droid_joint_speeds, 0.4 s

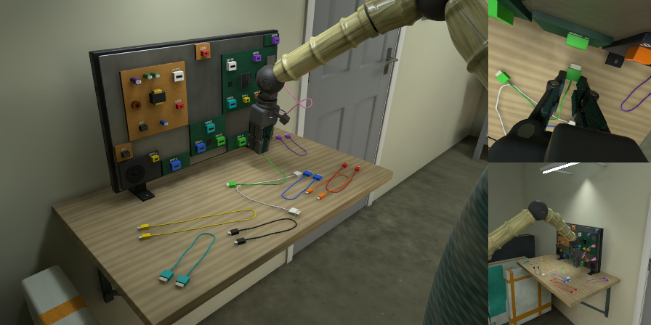R joints 131 13 24 84 -37 -46 24, 895 -152 79, 17 2 -98, 10 -99 0, 22. Torso joints 549. Camera 14 575 589, 71 -54 -45, -60 -80 1

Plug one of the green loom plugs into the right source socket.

[-0.02, 0.00, 0.01, -0.04, 0.01, -0.01, -0.02, 1.00, 0.001]
